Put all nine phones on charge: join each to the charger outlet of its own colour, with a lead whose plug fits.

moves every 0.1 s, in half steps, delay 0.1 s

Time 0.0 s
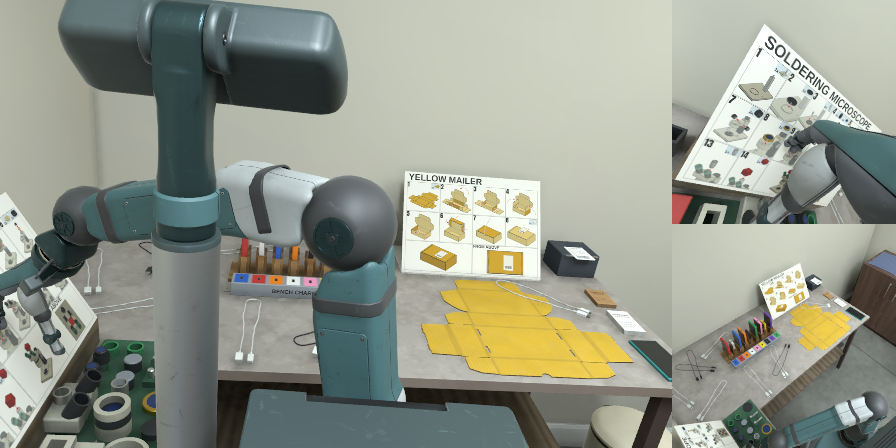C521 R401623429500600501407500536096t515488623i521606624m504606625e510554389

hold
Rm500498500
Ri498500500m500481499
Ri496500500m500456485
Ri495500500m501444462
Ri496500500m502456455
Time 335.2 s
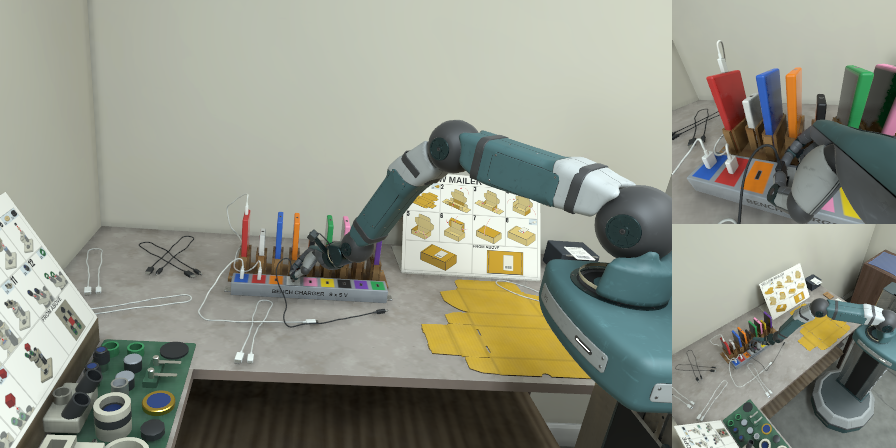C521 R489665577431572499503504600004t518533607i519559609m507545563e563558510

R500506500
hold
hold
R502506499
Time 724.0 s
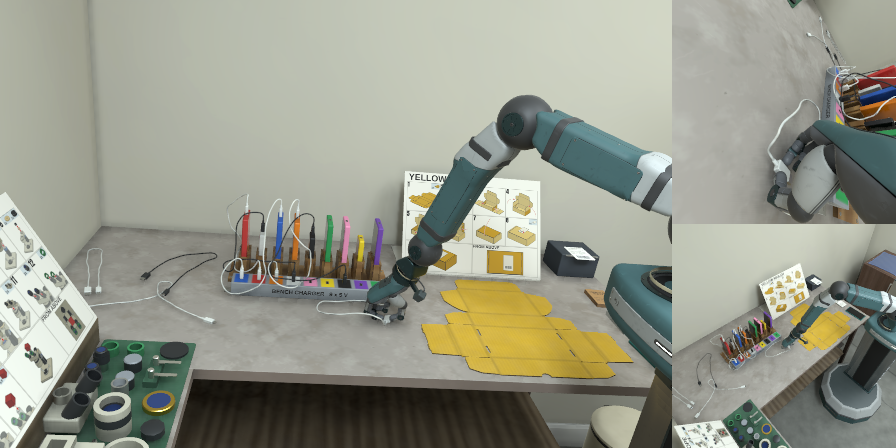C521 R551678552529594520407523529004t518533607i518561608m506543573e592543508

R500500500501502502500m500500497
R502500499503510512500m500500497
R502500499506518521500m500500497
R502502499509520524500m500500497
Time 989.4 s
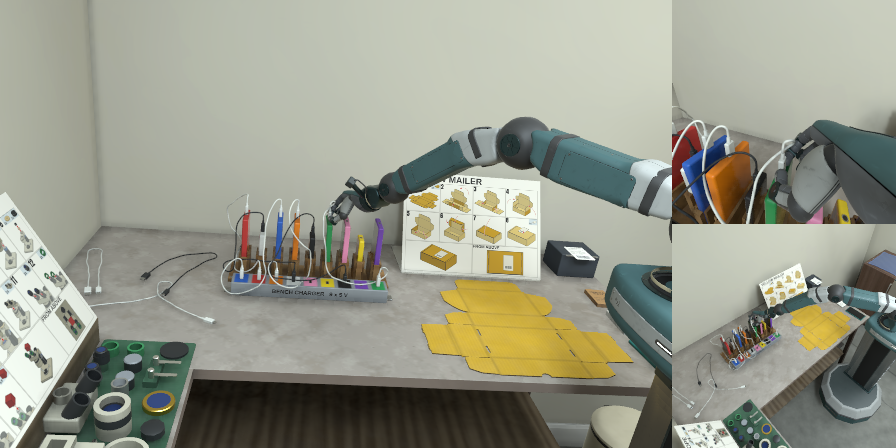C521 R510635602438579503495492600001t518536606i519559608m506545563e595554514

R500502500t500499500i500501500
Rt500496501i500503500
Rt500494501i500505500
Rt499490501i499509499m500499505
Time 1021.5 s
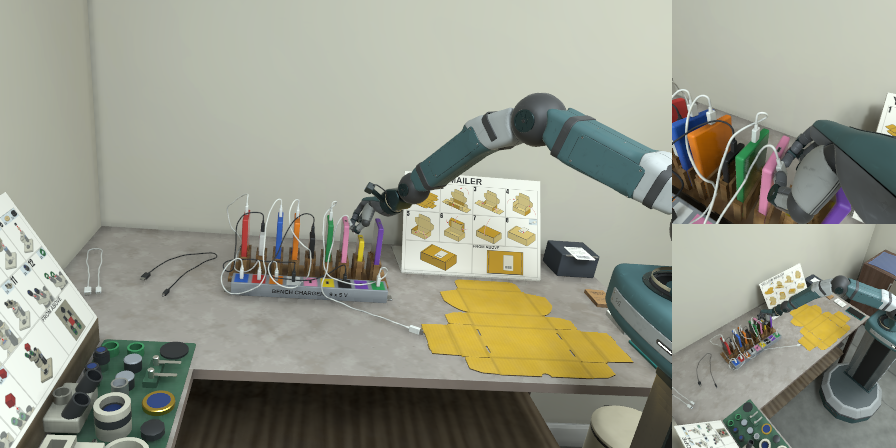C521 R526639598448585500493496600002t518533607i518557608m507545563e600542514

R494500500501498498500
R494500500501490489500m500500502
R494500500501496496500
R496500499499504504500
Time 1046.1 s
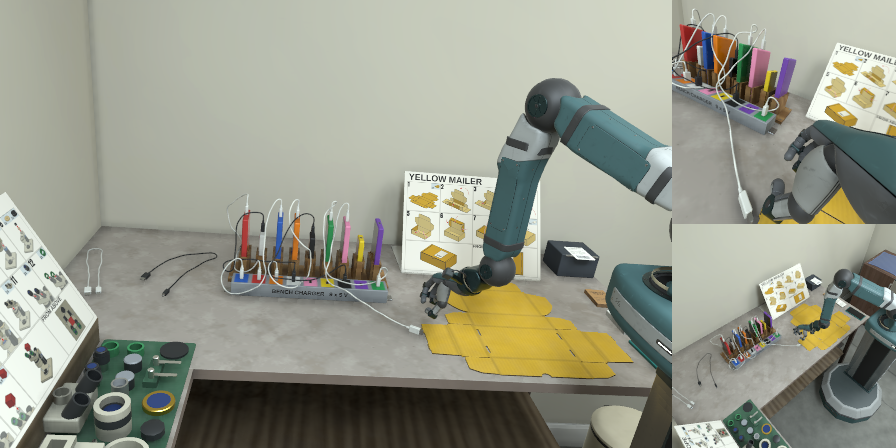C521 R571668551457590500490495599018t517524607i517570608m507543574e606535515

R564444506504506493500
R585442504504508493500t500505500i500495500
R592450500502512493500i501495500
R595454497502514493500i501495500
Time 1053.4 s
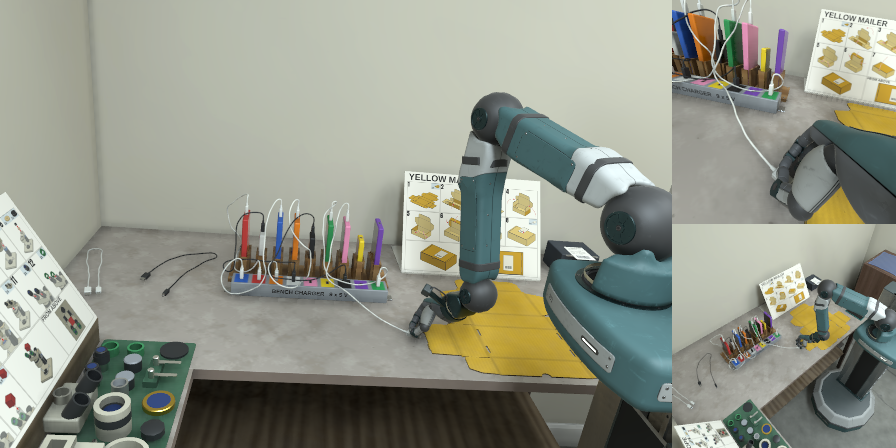C521 R563678540450586503513504599000t518539605i520550606m507543568e583545521

R498508499510494499500m500500497
hold
R500508500502498499500m500501498
hold
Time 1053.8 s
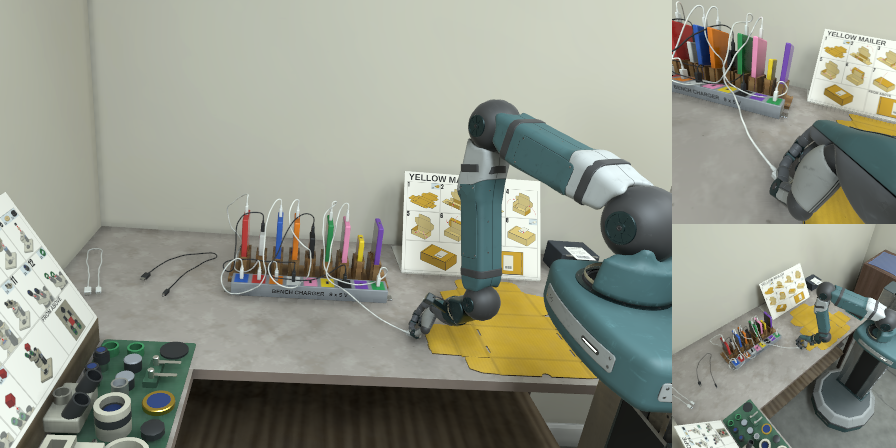C521 R563678540450586507508496600000t519539604i520550606m507544564e582548521

hold
R500500500500500500500m500501499
hold
hold
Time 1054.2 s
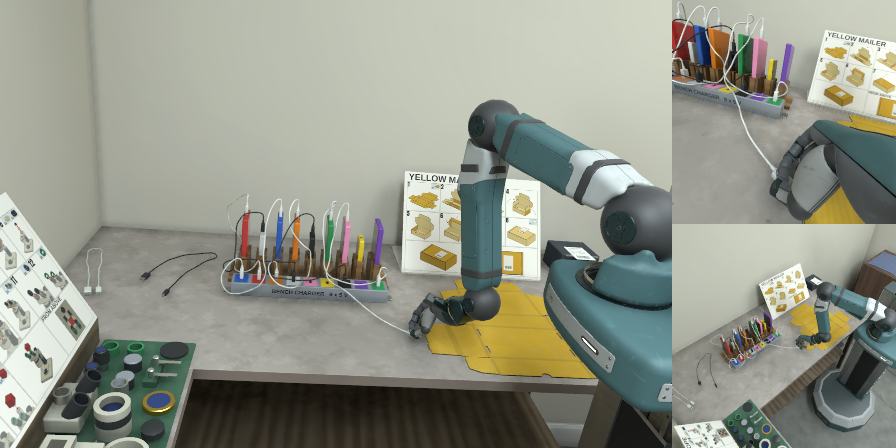C521 R563677540450586508508496600000t519539605i520550606m507545563e582548521

R500502500i501497499
R500500500t500503498
hold
hold
hold
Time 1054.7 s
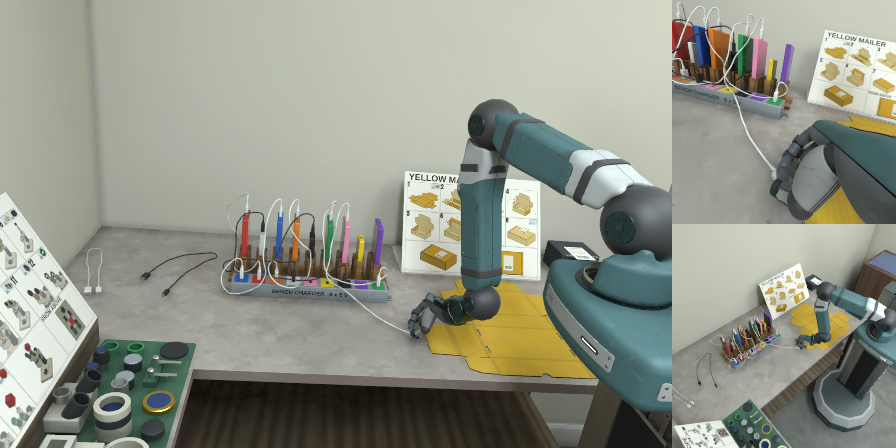C521 R563677540450586508507495600000t518539605i520550606m507545563e582548521

Rt500503498i500498498
R500504500t500501499i500500499m500499501
R500508500t499495500i499507501m499499505
R500508500t499490501i498514502m499498508
Rt498488503i498515502m500500506
R499506498t498488505i498512502m500500506
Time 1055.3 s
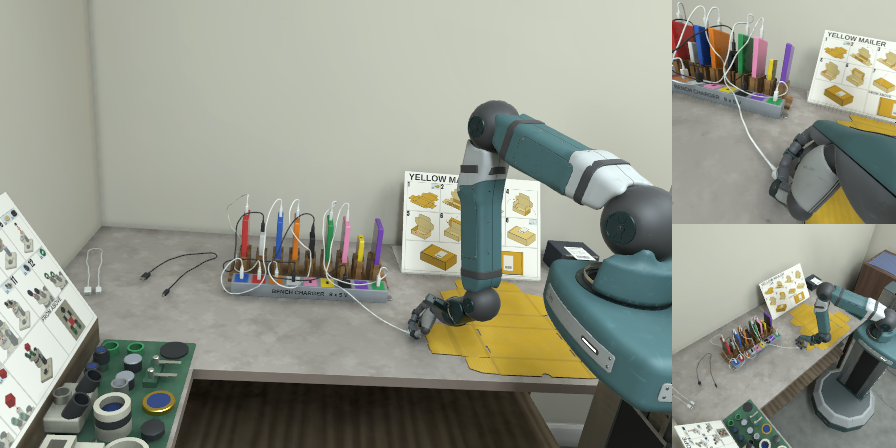C521 R563678540450586508508495600000t519538603i520555606m506544567e582549521

R499506498t498490505i499505501m500500505
R499502498t497491504i499500500
R500492500
R500478500t496494502
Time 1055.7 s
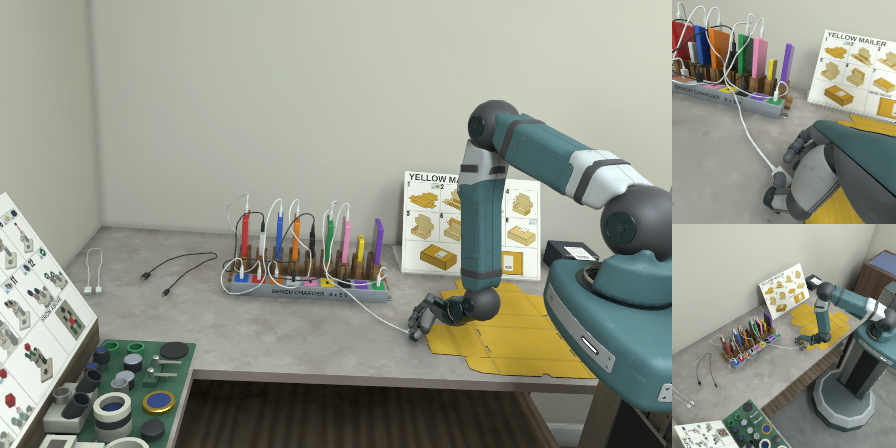C521 R563677540450586508507496600010t519529605i518567608m506543574e582548521

R500464500t498499501
R500466500t500503500
Rt501505499
hold
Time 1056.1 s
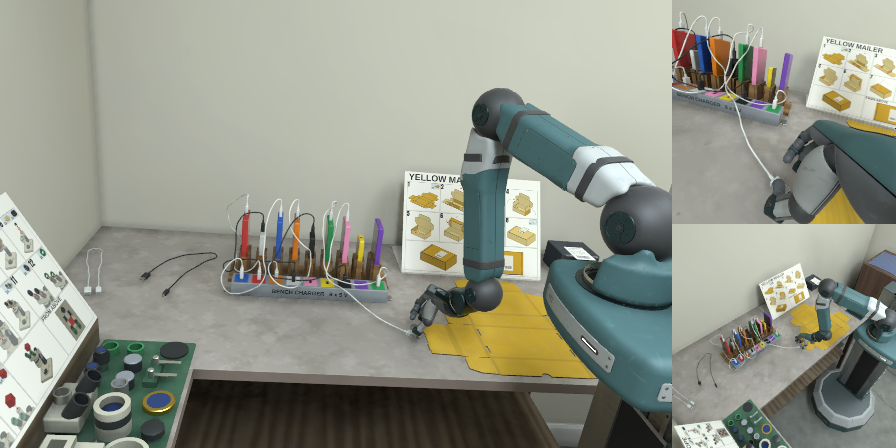C521 R563671540450586508507495600014t516525608i517566608m506543574e583542520

hold
R502496501t501500500i500502500
R519478513499504498500t500495500i499505500
R535460527498508494500
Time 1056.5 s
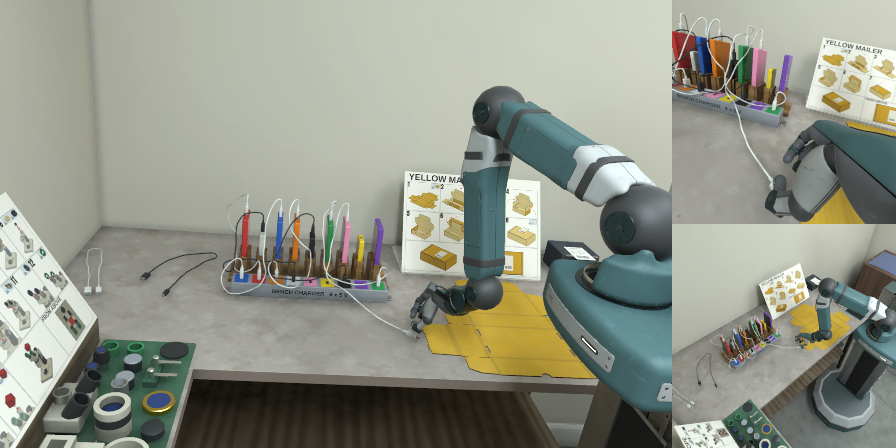C521 R563671540450586508508495600011t517529606i517566608m506543574e583541519

R537458527500508494500
R528468519501506496500i500500499
R516484512
hold
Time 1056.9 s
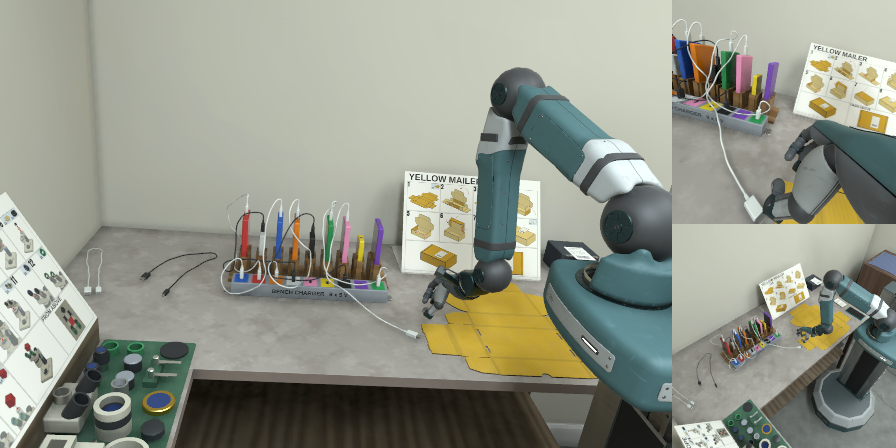C521 R570663545453588510512495599018t517524607i517570608m506543574e590532519

hold
hold
R480528483500500506500
R463554467500498513500
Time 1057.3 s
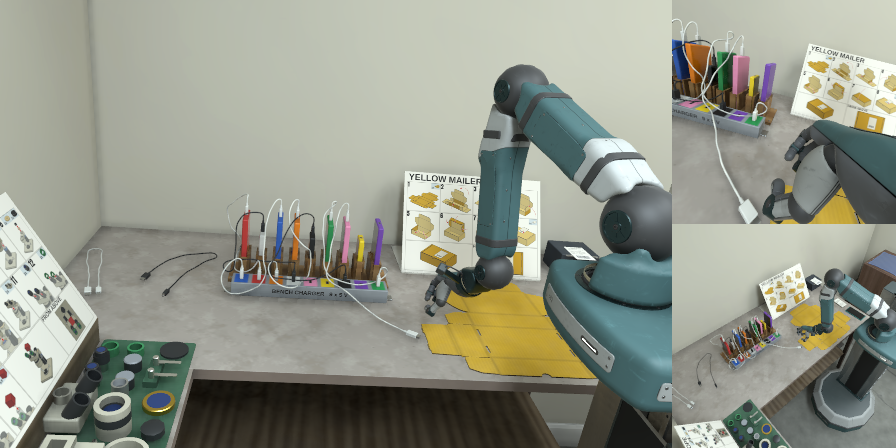C521 R570663545453588510513495599018t517524607i517570607m506543574e591531519

R465558465502498514500
R475546472501498512500
R485536484
R494528493
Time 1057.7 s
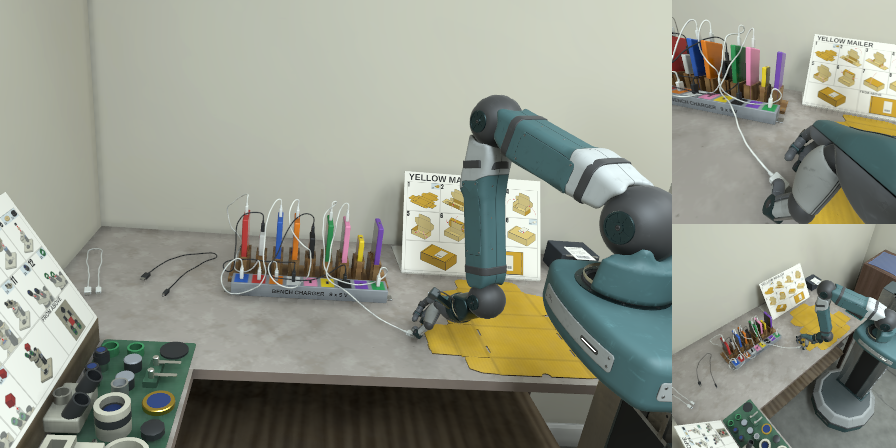C521 R563674539446583510512496599018t517524607i517570607m506543574e583546521

R497520497
R500514500
hold
R500502500
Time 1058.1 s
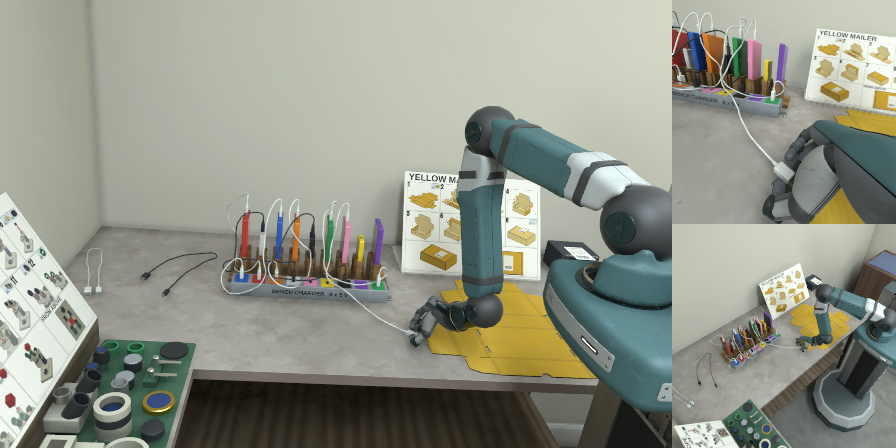C521 R563678538445583510512496599018t517524607i517570607m506543574e582551521

Rt501505500i501496501
hold
Ri501495500
Ri500495500
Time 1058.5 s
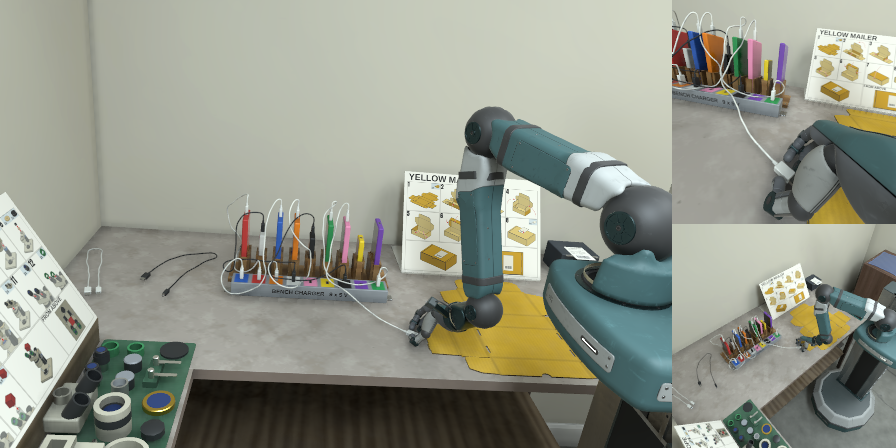C521 R563678538445583510512496599012t518528607i518567608m506543574e582552521

Rt500501500i500495500
Rt500501500i500495500
Rt500503500i501495500
Rt500504500i501495500
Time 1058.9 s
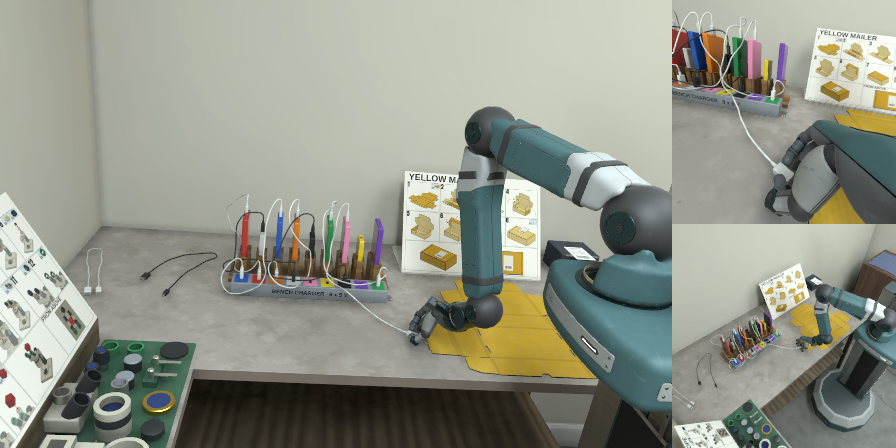C521 R563678538445583510512496599008t518529607i518561608m506543574e582552521

Rt500501499i500499499
Rt501505497i501494496m500500499
Rt501511494i502489492m500500497
Rt502516492i503485491
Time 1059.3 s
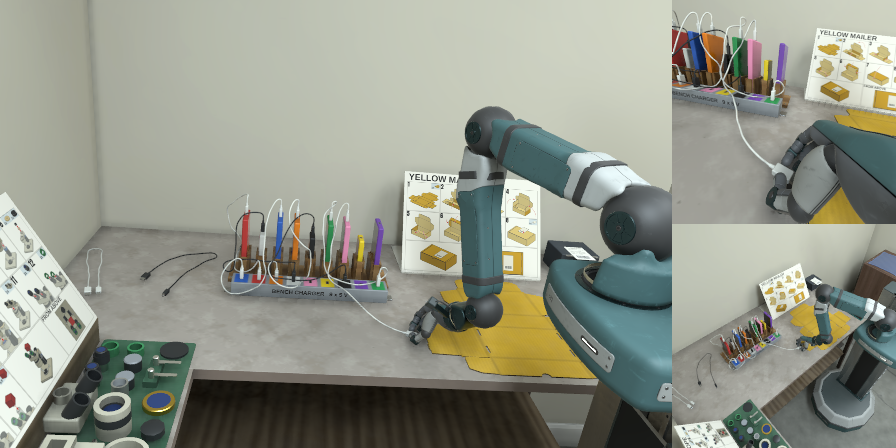C521 R563678538445583510512496599004t518531606i518559607m506543574e582552521

Rm500500497
R500500500t501517491i503484491m500500497
Rm500500497
Rm500500497
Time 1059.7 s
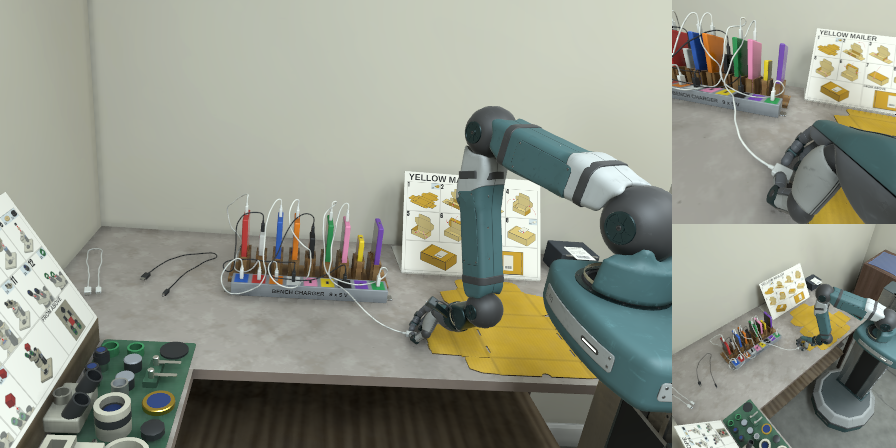C521 R563678538445583510512496599004t518532607i519559608m506543570e582551521

hold
Rm500500497
R496502501499490488500
R493502504500480477500
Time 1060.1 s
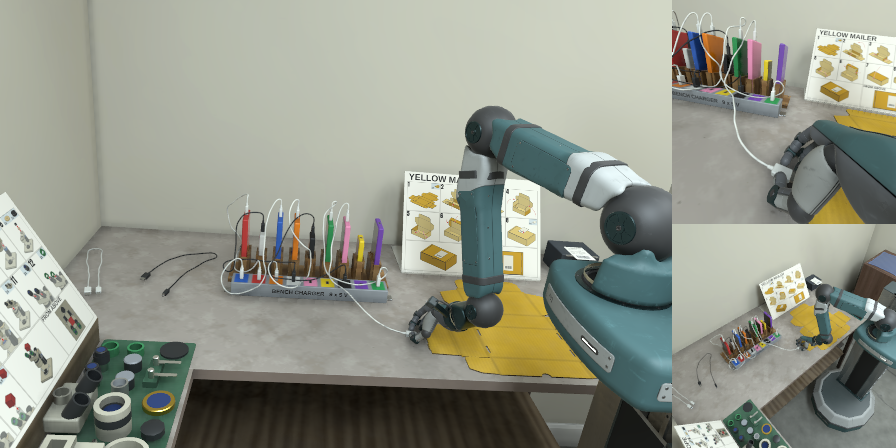C521 R563678538446584509511496599003t518533607i520559608m506544567e582551521

R491502505500476473500t502516491m500500497
R491500505502474472500
R493502504502474472500
R493502504503472474500m500501499
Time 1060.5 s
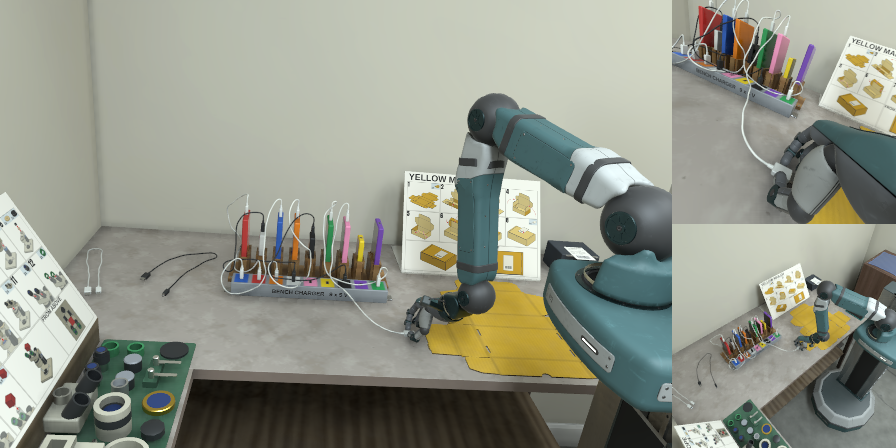C521 R562678539463593502492495600003t518533607i520559608m506544564e581545520

R492502502505472476500
R492502502505472476500
R494502502508470477500
R494502502508470479500
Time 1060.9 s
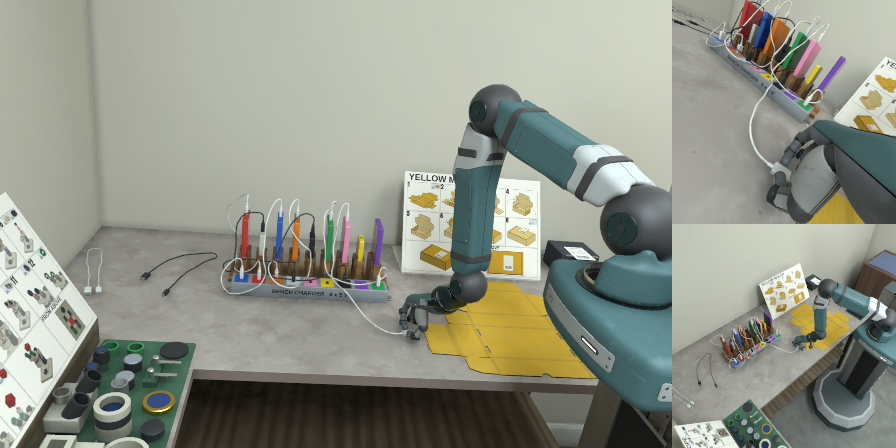C521 R561678539481598499470495595004t518533607i520559608m506544563e581541518

R494504500508470479500
R496504499510470478500
R496504499513470480500
R496504499513470481500
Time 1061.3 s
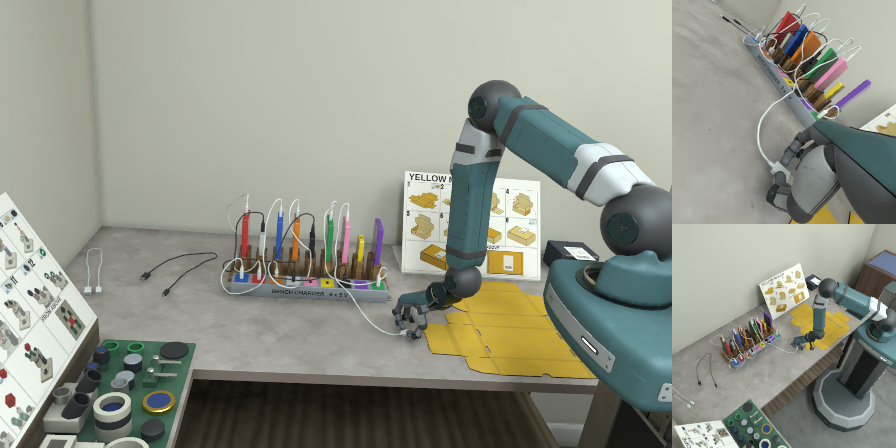C521 R561678540497600504448495586004t519532607i520559608m506544563e580539516

R496504499513470481500
R496506499515470481500
R498506499516470483500
R498506499518470482500
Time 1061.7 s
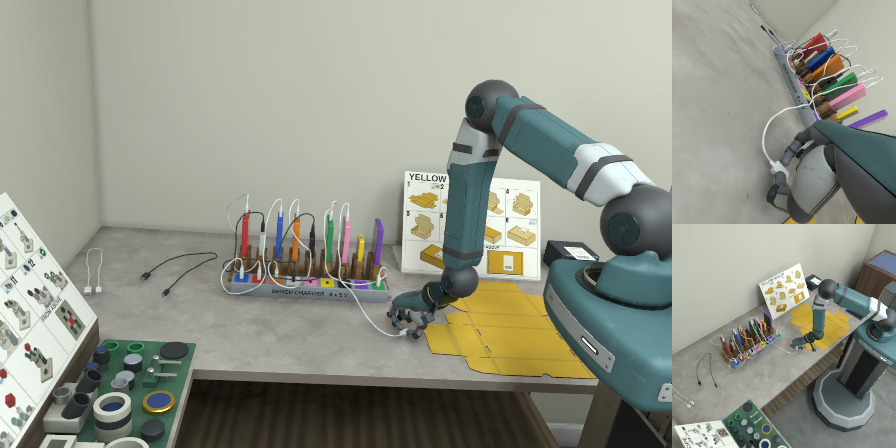C521 R560678540508598515430495571004t518533607i520559608m506544563e578539515

R498506499518470484500
R498506499521472486500
R499504498521472486500
R499504498523474487500
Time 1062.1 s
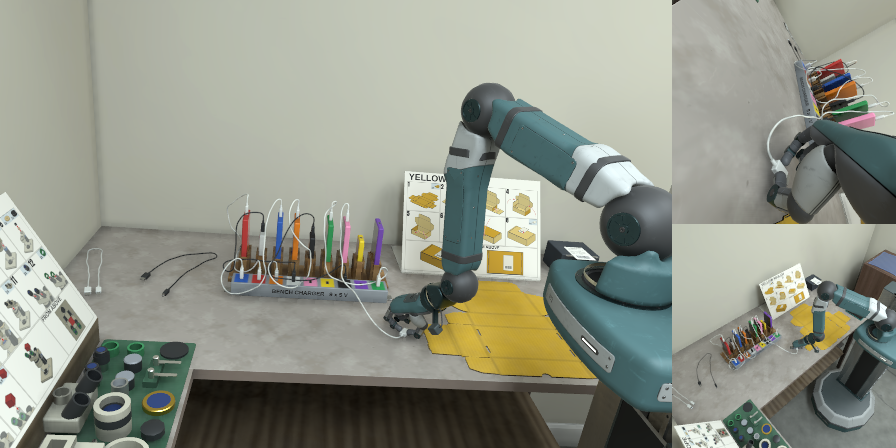C521 R560678540515594532416495553004t518533607i520559608m506544563e576540515

R499504498526474488500
R501504498526474488500
R501504496526476488500
R501504496528478490500
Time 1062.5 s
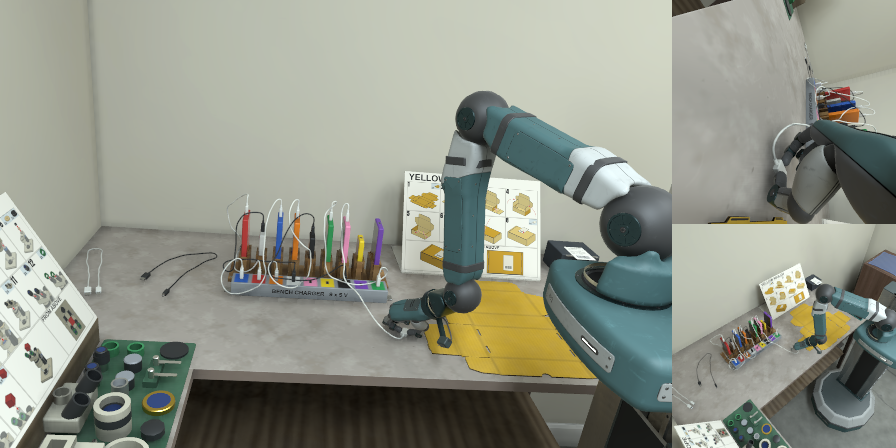C521 R560678541516584551407496535004t518533607i520559608m506544563e574544515

R501504498531478491500
R501504498531480491500
R501502498533482492500
R501502498532484495500t502517490i502482489
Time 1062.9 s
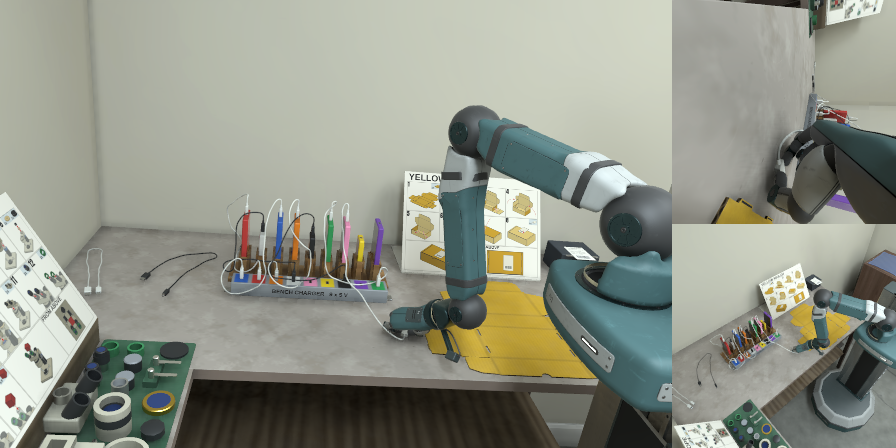C521 R560677541512570571402497519004t518533607i520559608m506544563e572551515

R501502498520490496500
hold
hold
hold
